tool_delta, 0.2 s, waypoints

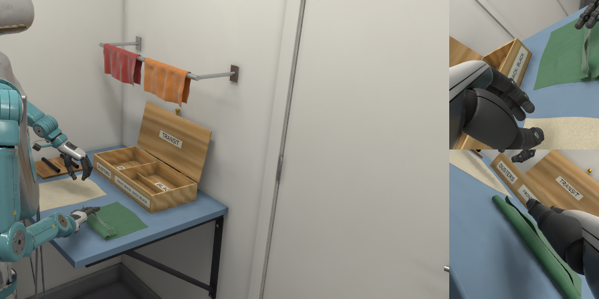R -400 882 1384, 11 91 40, 25 -41 88, 30, tips 55 103 75, 27 143 97, 4 154 102. L -479 788 1641, 14 99 -1, -98 14 13, 21, tips 15 -29 124, 21 -65 125, 4 -65 125. Base. Camera 1675, 3 36 93, 100 -9 0

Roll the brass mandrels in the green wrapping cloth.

R500499503500500500499t500500500i500500500m500499501 L500500500500500500499t500500500i500499500m500500500 B500500500
